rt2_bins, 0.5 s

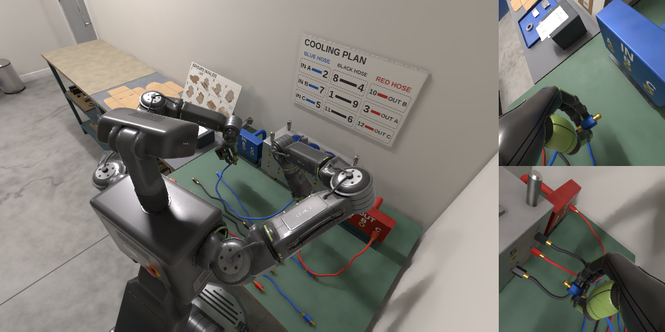R 441 -203 166, 6 13 -99, -18 -97 -14, 9, tips 16 34 124, 23 60 125, 6 57 125, -10 43 56, -22 42 51. L 500 138 111, -2 -35 -94, -16 -93 35, 9, tips 16 -34 124, 24 -61 125, 6 -57 124, -10 -43 56, -22 -42 51. Base. Camera -177 -389 922, 60 39 -70, 56 -83 2

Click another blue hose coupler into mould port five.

0 140 127 125 128 128 131 255 128 128 128 128 128 128 128 128 128 128 128 128 128 128 128 139 126 125 128 126 123 255 128 128 128 128 128 128 128 128 128 128 128 128 128 128 128 128 128 128
